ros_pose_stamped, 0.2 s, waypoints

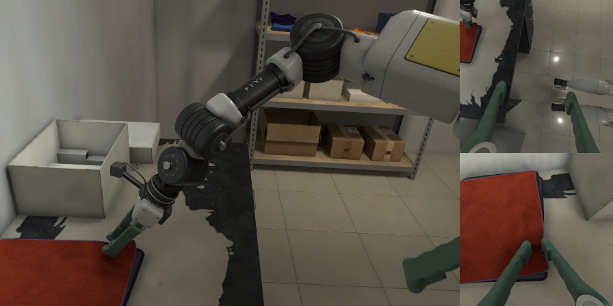R 823 -368 47, 59 -2 -81, 2 -100 4, 21. L 341 -5 336, 6 -43 -90, -100 2 -8, 124. Camera 612 283 613, -3 -89 -46, -100 0 6
right_pose: {position: {x: 0.8227, y: -0.3684, z: 0.0471}, orientation: {x: 0.950, y: 0.016, z: 0.310, w: 0.016}}
right_gripper: {position: 0.0213}
left_pose: {position: {x: 0.3407, y: -0.0049, z: 0.3363}, orientation: {x: 0.678, y: -0.701, z: 0.181, w: 0.131}}
left_gripper: {position: 0.1240}

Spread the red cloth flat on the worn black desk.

right_pose: {position: {x: 0.8233, y: -0.3648, z: 0.0461}, orientation: {x: 0.951, y: 0.014, z: 0.310, w: 0.010}}
right_gripper: {position: 0.0143}
left_pose: {position: {x: 0.3407, y: -0.0052, z: 0.3364}, orientation: {x: 0.678, y: -0.700, z: 0.181, w: 0.131}}
